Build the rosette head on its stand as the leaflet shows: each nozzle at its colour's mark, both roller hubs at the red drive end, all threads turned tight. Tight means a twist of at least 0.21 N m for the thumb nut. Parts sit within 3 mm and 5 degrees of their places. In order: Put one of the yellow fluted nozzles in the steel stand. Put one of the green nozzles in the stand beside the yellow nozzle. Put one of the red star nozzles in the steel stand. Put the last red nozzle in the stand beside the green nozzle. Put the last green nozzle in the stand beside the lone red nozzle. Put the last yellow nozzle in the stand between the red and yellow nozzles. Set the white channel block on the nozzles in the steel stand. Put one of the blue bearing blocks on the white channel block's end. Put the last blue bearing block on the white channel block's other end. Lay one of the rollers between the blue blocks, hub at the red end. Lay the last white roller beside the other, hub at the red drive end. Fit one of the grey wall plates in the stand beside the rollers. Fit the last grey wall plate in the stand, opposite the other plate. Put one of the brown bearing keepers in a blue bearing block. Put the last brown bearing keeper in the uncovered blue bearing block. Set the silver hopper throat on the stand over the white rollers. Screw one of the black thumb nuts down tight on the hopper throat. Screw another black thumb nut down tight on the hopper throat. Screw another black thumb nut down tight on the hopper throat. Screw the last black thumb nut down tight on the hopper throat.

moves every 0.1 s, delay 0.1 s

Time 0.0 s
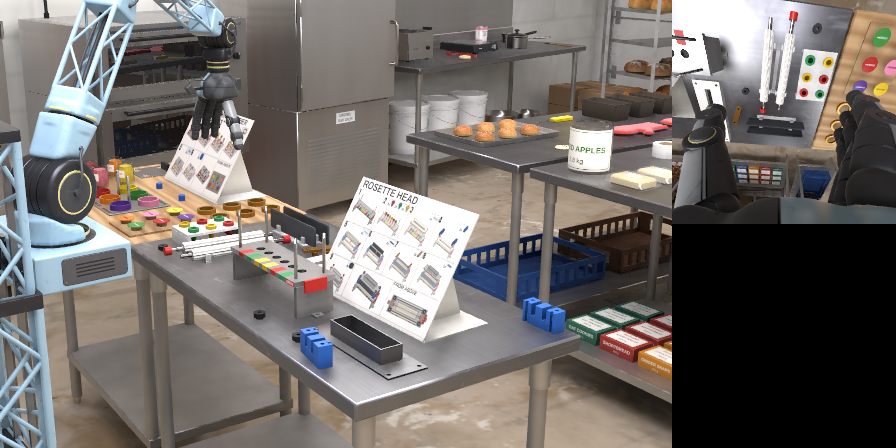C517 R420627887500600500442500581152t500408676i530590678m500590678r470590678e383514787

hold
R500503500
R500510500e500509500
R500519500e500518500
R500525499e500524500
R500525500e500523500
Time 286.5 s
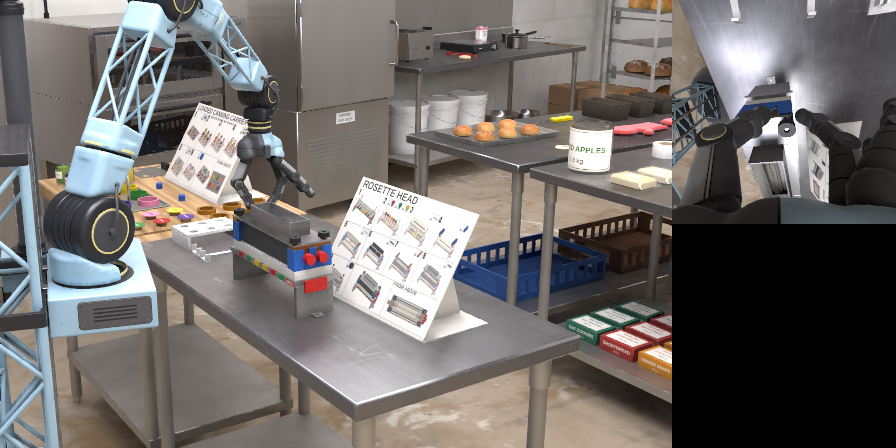C517 R448657837500600500592500538035t500472676i530624657m500531680r470624657e407522750

R531500471
R536501498m500485497
R518499530m500495499
R495501543m500499500
R480499532t500503499
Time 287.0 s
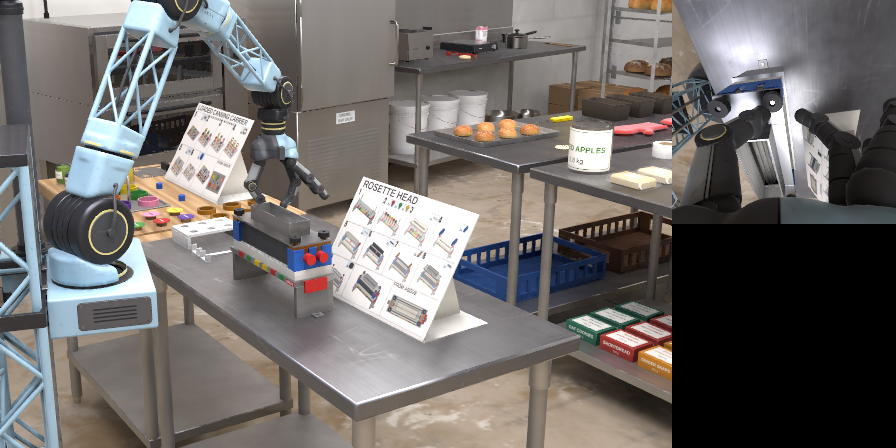C517 R457657835499600499592502539039t500462678i530624657m500525678r470624657e412524752

R479502514501499499500t500512497
R491503487500489499500
R501499476501476500500t500502500
R505500484501469500500
R503502495500470500500t500500501m500498500
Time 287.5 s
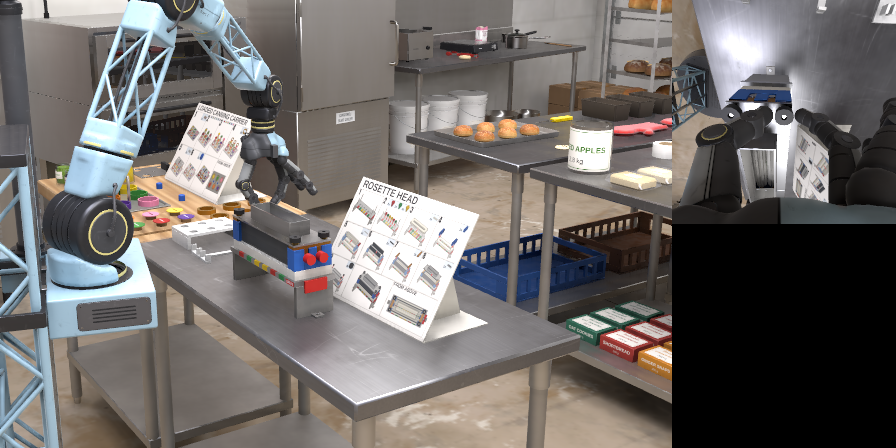C517 R453658835500600500578500562029t500473676i530624657m500525678r470624657e411523749

R500500499500481500500t500504500m500495500
R500500500500492500500t500505500
Rt500506500m500494500
Rt500505500m500500499
Rt500509497i500497503m500486495r500497503
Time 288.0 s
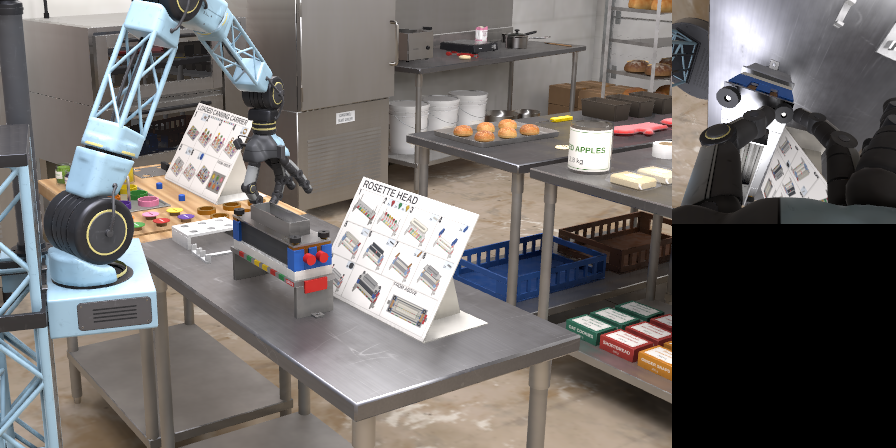C517 R453658835500600500566500575022t500476676i530624657m500522679r470624657e412523748

Rt500518492i500494505m500472487r500495505
Rt500522489i500493506m500464482r500493506
R500500500500504500500t500521490i500492506m500466483r500492506
R501500500500511500500t500522490i500492506m500465483r500492506
R501499500500517501500t500524490i500492506m500463482r500492506
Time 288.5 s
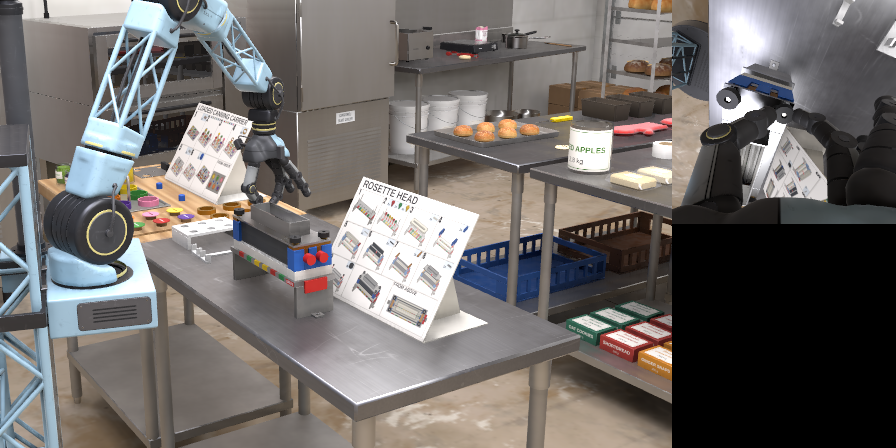C517 R453658835500600500571500570019t500478675i530615664m500520677r470615664e412523749

R501499500500519501500t500525489i500492505m500462481r500492505
R500499500500519500500i500492505r500492505
R500499500500519499500i500492505r500492505
R500499500500517500500i500492505r500492505
R500499500500513500500i500492505r500492505
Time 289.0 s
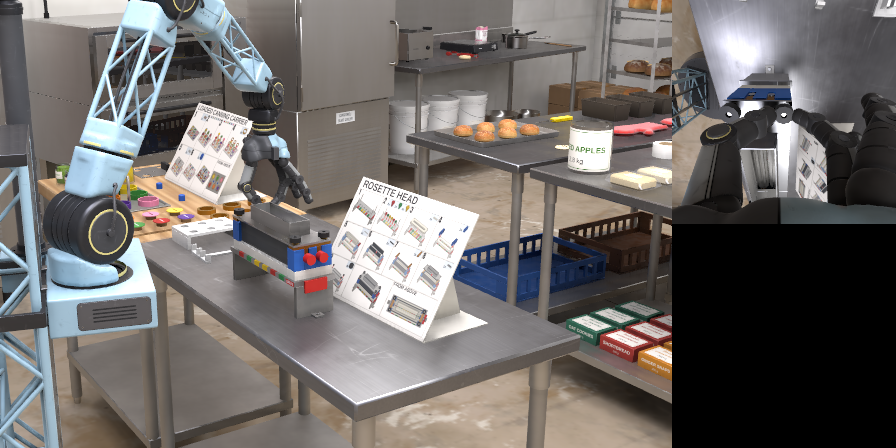C517 R453658835500600500588500548019t500478675i530605671m500520677r470605671e410523750

R500500500500500500500i500493504r500494503
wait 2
Rr500498501
hold
Rt500523490m500464483r500498501
Rt500512496m500482494r500499500
Rt500499500m500499500r500501499
Rm500501500
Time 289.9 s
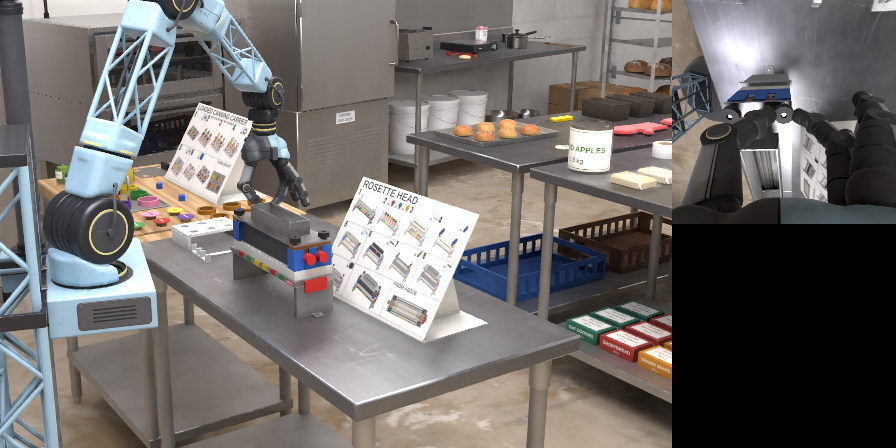C517 R453658835500600500589500546020t500477676i530597676m500521678r470596676e410523750

hold
R500496500t500500499m500500499
R500489499
R500477499t500497500m500502500
R500467499t500493500i500511494m500507500r500511494
R500459500t500489501i500516490m500511501r500516490
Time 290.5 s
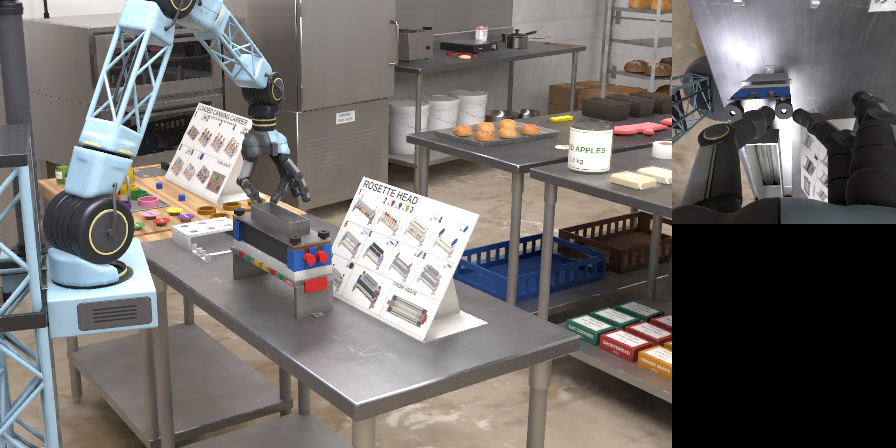C517 R453652834500600500589500546025t500475675i530597676m500523677r470597675e407521747

R500453500t500487500i500516490m500513500r500516490
R500454500t500487500i500515490m500513500r500515490
R500457500i500513490r500510493
R500468500i500510492r500509494
R500477500r500506495
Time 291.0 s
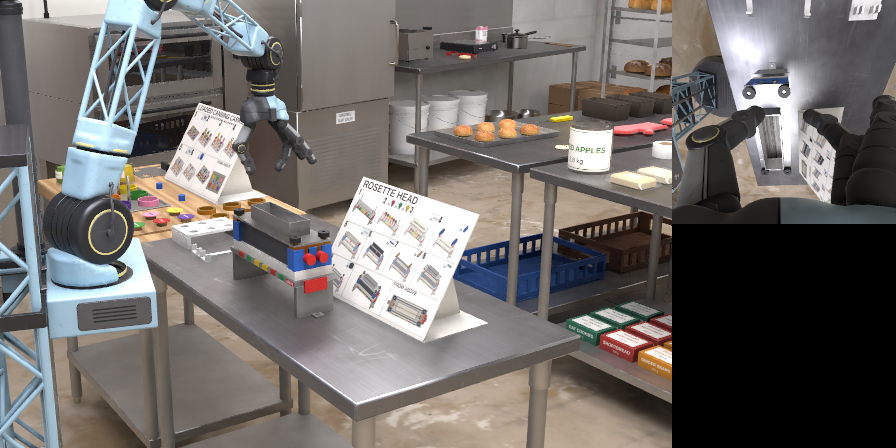C517 R453630835500600501589500546057t500459676i530620661m500539678r470619662e401517740

R500488500i500503497
R501495500r500502498
hold
Rr500501499
hold
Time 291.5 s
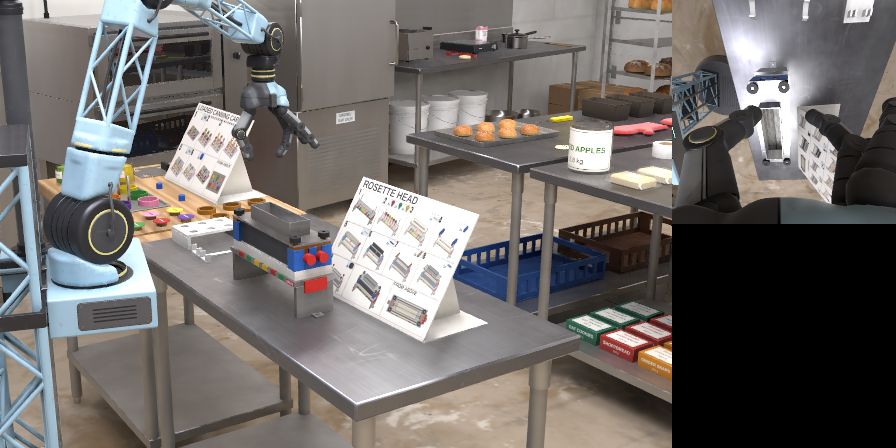C517 R454625835500600500589500546059t500458676i530624657m500540678r470624657e401517739

hold
hold
hold
hold
hold
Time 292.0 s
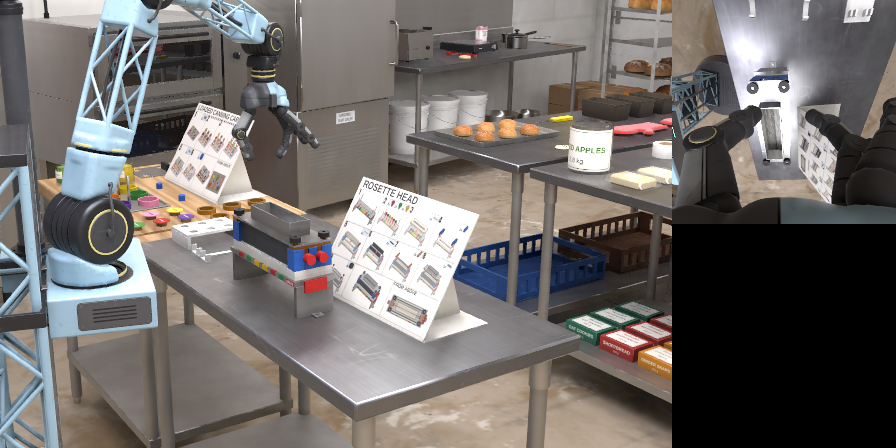C517 R454625835500600500589500546059t500458676i530624657m500540678r470625657e401517739

hold
hold
hold
hold
hold
